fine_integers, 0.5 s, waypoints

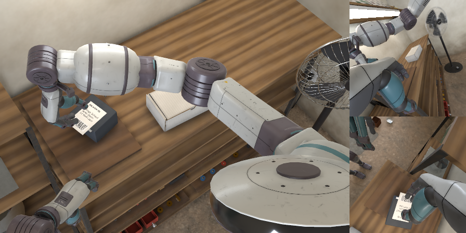R 736 -4 1035, -7 -64 -77, 8 77 -64, 36, tips 22 30 153, 30 86 154, 6 86 154. L 491 153 1003, 12 -24 -96, -41 87 -27, 76, tips 21 -10 153, 30 -106 155, 6 -106 155. Base. Camera 26 310 2158, 37 -40 -84, -68 -74 5
73592,-420,103455,-1456,-29157,10530,3566,2150,3026,15316,2994,8644,15445,586,8621,15440,49056,15322,100266,-6685,29714,-3988,7586,2090,-999,15324,3005,-10631,15466,588,-10620,15481,0,0,0

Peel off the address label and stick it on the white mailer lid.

74665,1456,102159,69,-29324,11312,3550,2161,2994,15322,2991,8662,15454,585,8576,15398,49095,15317,100246,-6589,29780,-3929,7525,2100,-1013,15326,2999,-10579,15464,593,-10574,15517,8,16,0
